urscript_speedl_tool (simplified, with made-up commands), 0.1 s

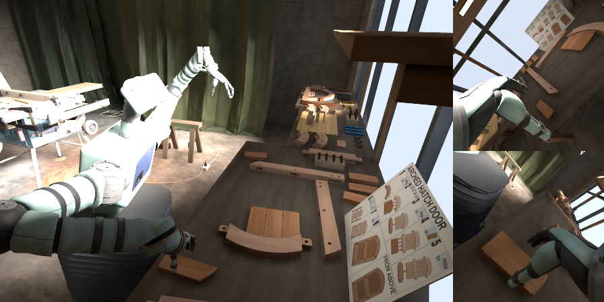R -118 594 536, 0 100 0, 35 0 94, 75, tips 13 -5 105, 18 83 106, 3 84 105. L -23 294 1243, 0 100 0, -93 0 37, 81, tips 13 10 103, 18 -89 104, 3 -90 105. Base. Camera 641, 1 43 90, 100 -1 0

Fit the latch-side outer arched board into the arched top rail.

right: speedl(in_tool([-0.001, -0.002, 0.107, 0.00, 0.00, 0.00]), a=5)
right: rq_move(42)
right: set_thumb([0.000, 0.010, 0.000])
right: set_index([0.000, -0.013, 0.000])
right: set_middle([0.000, -0.010, 0.000])
left: speedl(in_tool([0.000, 0.000, 0.000, 0.00, 0.00, 0.00]), a=5)
left: rq_move(0)
left: set_thumb([0.000, 0.000, 0.000])
left: set_index([0.000, 0.000, 0.000])
left: set_middle([0.000, 0.000, 0.000])
set_base([0.000, 0.000, 0.00])
